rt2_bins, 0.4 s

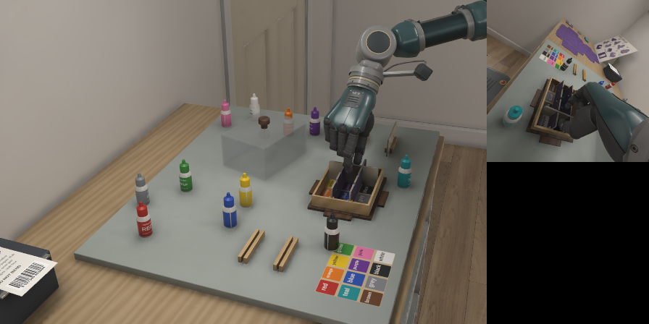R 428 -243 66, 1 8 -100, 17 98 8, 13, tips 16 27 124, 16 66 125, 6 43 67, -10 41 60, -21 39 54. Base. Camera 222 691 596, 37 -79 -48, -92 -40 -5

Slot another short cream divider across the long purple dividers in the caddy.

0 126 118 154 128 128 123 215 127 129 128 128 128 128 128 129 131 128 129 131 129 128 129 128 128 128
